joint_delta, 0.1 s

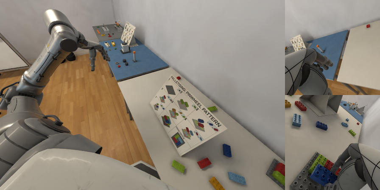R joints 23 92 -55 73 148 -57 -97, 425 -668 62, 0 0 -100, 54 84 0, 13, tips 15 31 134, 17 71 135, 7 48 68, -11 47 60. L joints 13 70 19 133 71 -99 38, 495 457 367, 0 0 -100, -100 0 0, 104, tips 9 10 133, 25 -112 135, 7 -113 135, -11 -113 131. Torso joints 729. Base. Camera 126 30 666, 61 27 -75, 40 -91 0

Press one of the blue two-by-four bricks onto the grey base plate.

R497499501500499505497487t505539483i506463483m500500500r500499500 L499500501500500500500500 B500500500
